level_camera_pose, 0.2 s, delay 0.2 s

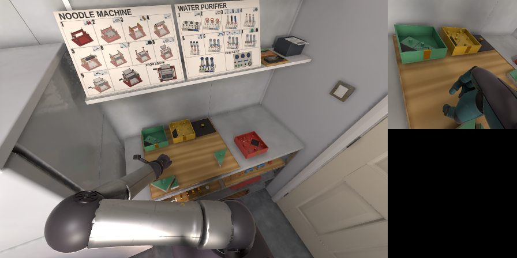R -194 786 434, -27 95 12, 44 1 90, 12, tips 15 27 125, 15 66 126, 6 43 74, -10 40 66, -22 39 59. Base. Camera 1697, 0 74 68, 100 0 0
R451696358473595512544501590012t500500500i500500500m500500500r500500500l500500500 B500500500

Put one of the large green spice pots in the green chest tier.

R458702339466592522554500584012l500500499
